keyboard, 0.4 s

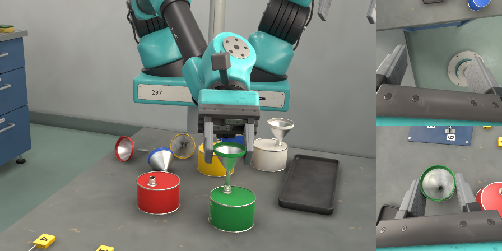R 69 277 707, -2 56 -83, -100 -1 2, 48. L 340 104 1083, -26 88 -41, -82 3 58, 94. Camera 382, 1 32 95, 100 -3 0

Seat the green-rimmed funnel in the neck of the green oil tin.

R> f11 x9
